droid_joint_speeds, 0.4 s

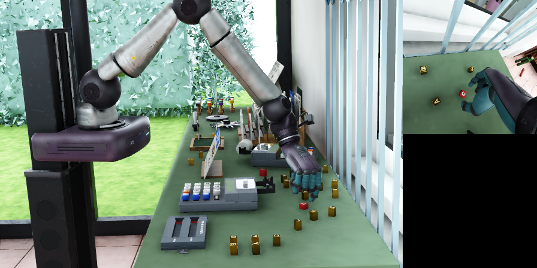R joints 2 53 11 91 116 -30 -82, 614 8 43, -12 10 -99, 75 -64 -16, 26, tips 15 19 124, 15 75 125, 6 44 74, -10 40 66, -21 39 60. Torso joints 718. Base. Camera 708 -1361 501, -25 95 -21, 97 25 -5

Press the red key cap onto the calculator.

[-0.04, 0.08, -0.04, -0.03, -0.05, 0.03, 0.09, 0.79, 0.000, 0.011, 0.000, 0.000, -0.009, 0.000, 0.000, 0.000, 0.000, 0.000, 0.000, 0.000, 0.000, 0.000, 0.000, 0.000, 0.000, 0.000, 0.000]
